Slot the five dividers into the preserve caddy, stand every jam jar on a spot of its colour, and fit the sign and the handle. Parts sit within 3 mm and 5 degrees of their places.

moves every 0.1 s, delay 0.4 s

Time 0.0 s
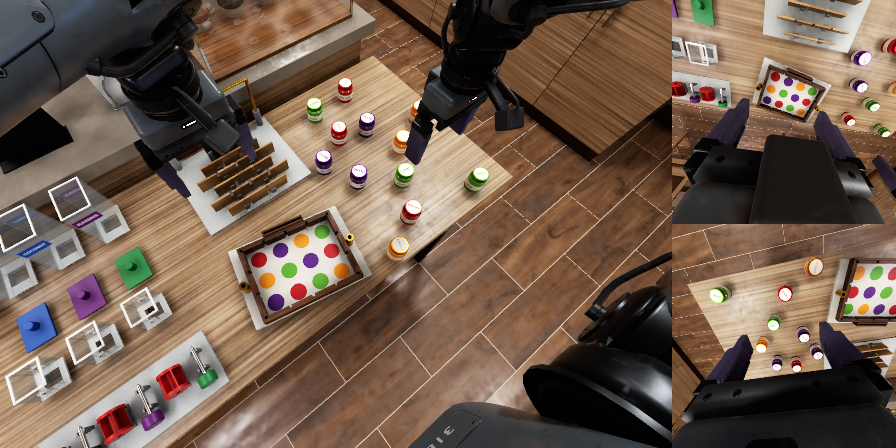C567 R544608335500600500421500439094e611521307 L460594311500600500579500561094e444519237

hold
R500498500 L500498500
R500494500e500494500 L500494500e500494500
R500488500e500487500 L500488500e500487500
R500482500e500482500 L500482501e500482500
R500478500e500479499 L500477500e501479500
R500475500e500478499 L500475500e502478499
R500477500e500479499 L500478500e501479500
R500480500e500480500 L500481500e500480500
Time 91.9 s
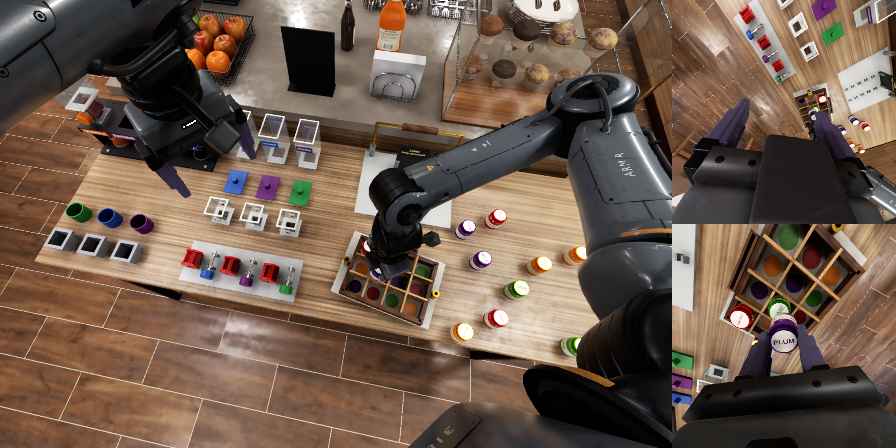C566 R525677298500600500539500408038e590583327 L459592311500600500580500560094e442518238

R500508500
hold
hold
R500500500
hold
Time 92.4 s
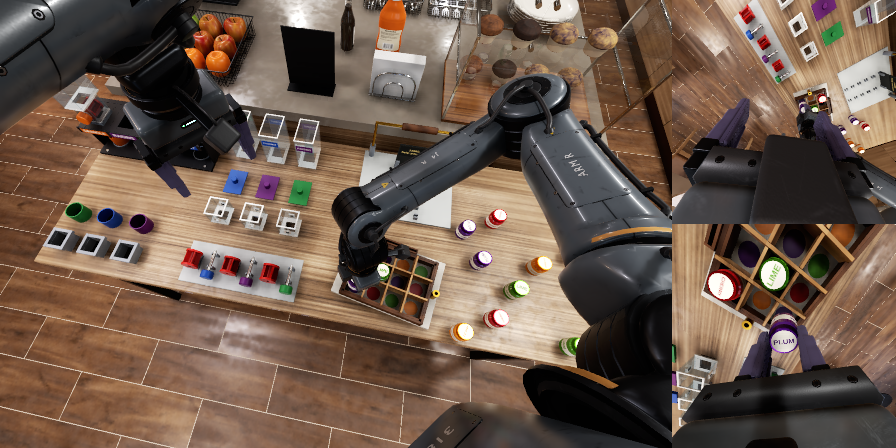C566 R511688297500600500540500408038e568591333 L456597314500600500580500561094e440523240

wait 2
R500503500
R500508500
R500516500
R501522500
R501521499
R500516500
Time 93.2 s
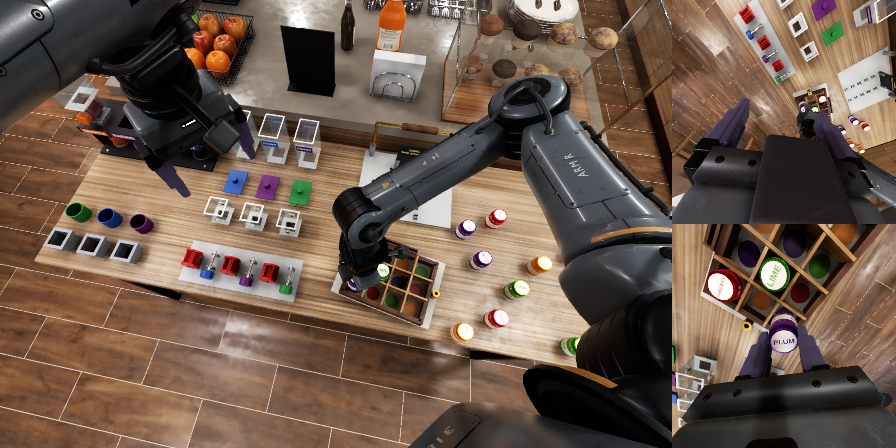C566 R511689297500600500540500408038e569591333 L456597314500600500580500561094e440523240

R499509501
hold
hold
R500500500
hold
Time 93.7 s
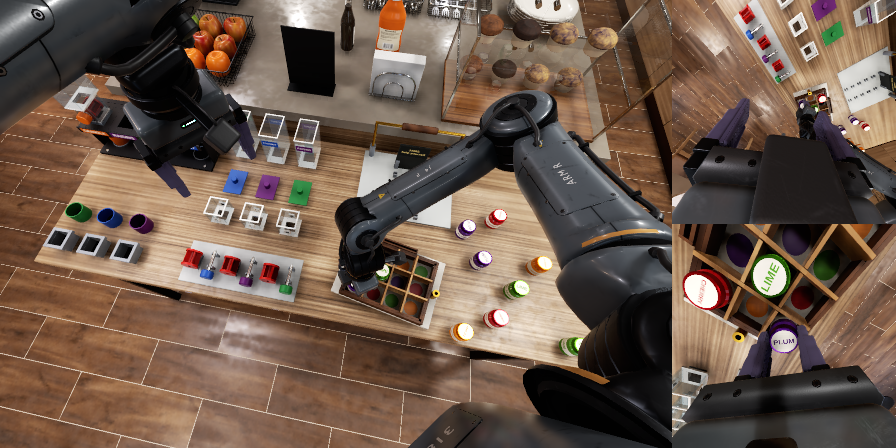C566 R512699297500600500540500408038e568597331 L456597314500600500580500561094e440523240

hold
hold
R500500500500500500511
hold
hold
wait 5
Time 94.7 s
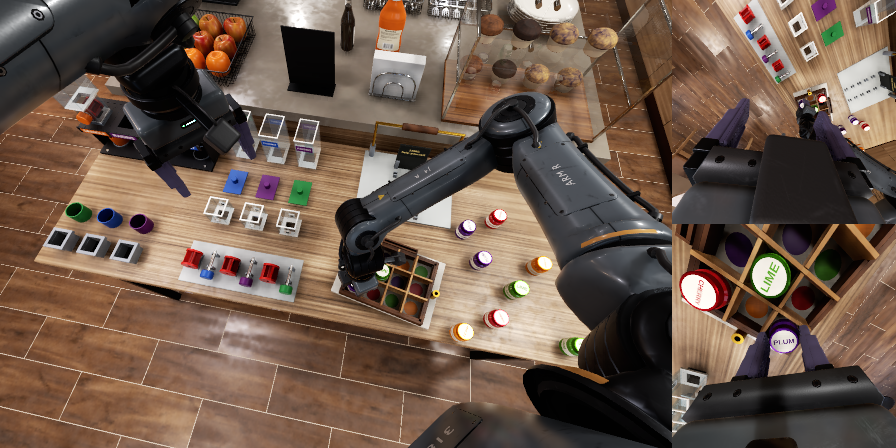C566 R512700297500600500540500408049e568597331 L456597314500600500580500561094e440523240

R500490500
R502479501
R512474502
R525475502
R538483504
R548492505
R554499505500501500500
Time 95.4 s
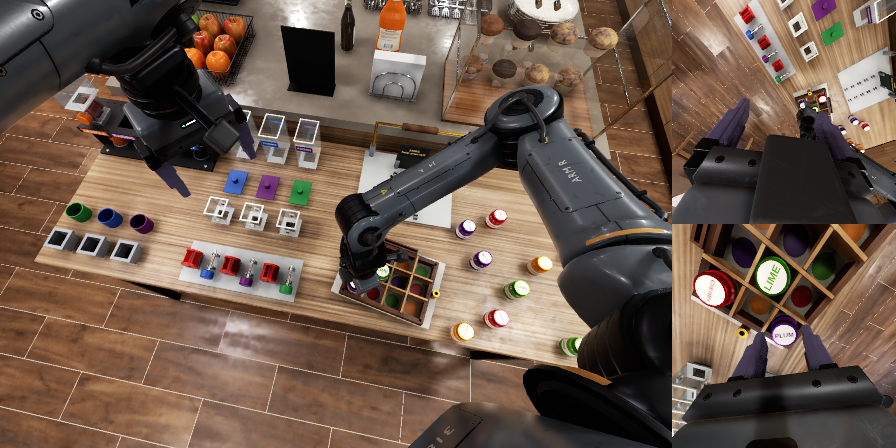C566 R512694297500600500540500408049e569595332 L456597314500600500580500561094e440523240

R555502505
R554502505
R554502506
R554503506
R554502506
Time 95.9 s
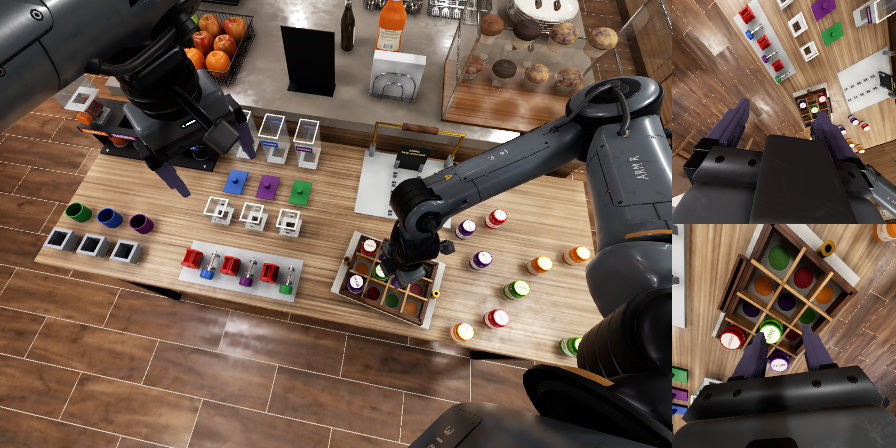C566 R537688300500600500539500408049e594588329 L456597314500600500580500561094e440523240

R554502505
R554502506
R554502506e533479454
R554502506e527482456
R553503505e520483461
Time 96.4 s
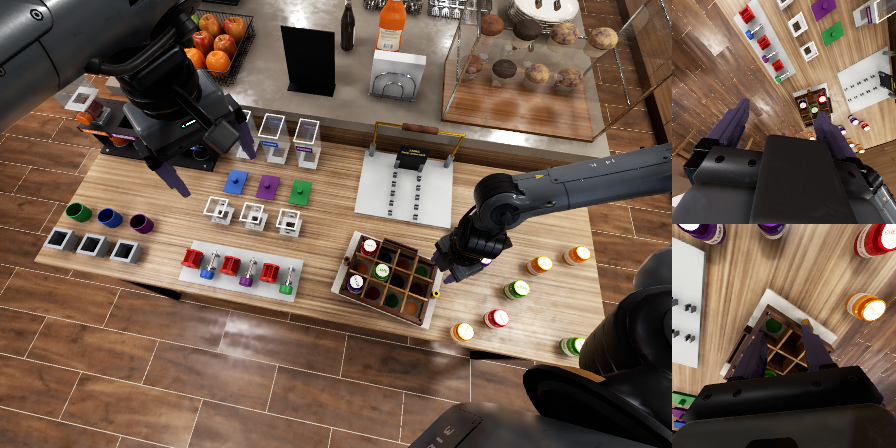C566 R567689303500600500539500408049e626578310 L456597314500600500580500561094e440523240

R554503506e515483465
R554502505
R553502505
R553502506
R553503506e504493484
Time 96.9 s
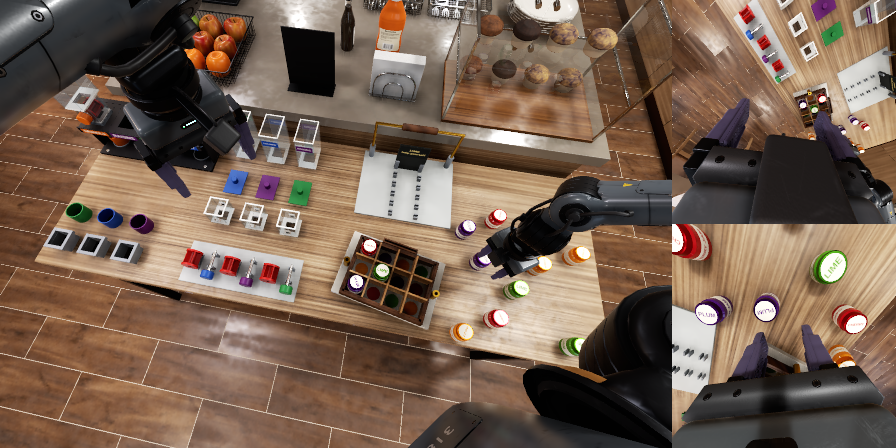C566 R600686303500600500538500408049e646562282 L459592312500600500580500560094e442518238

R550508506e502499492
R542512504e500503501
R526514503e499505506
R511514502e499507507
R502509500e499505505
